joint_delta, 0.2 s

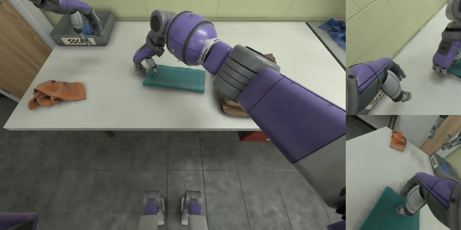R joints 97 -4 -67 40 78 -65 -43, 599 110 817, -2 -10 -99, 19 98 -11, 35, tips 15 22 124, 21 71 125, 4 72 125, -13 72 122. L joints 132 56 -109 85 92 -46 9, 629 282 962, 0 0 -100, -94 34 0, 43, tips 15 -18 125, 21 -76 126, 4 -75 126, -12 -76 122. Torso joints 392. Base. Head 0 62. Camera 163 0 1252, 47 0 -88, 0 -100 0

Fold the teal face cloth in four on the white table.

R498503501501500500498491t500506500i500495500m500495500r500494500 L500499500499500500500501t500501500i500500500m500500500r500500500 B500500500
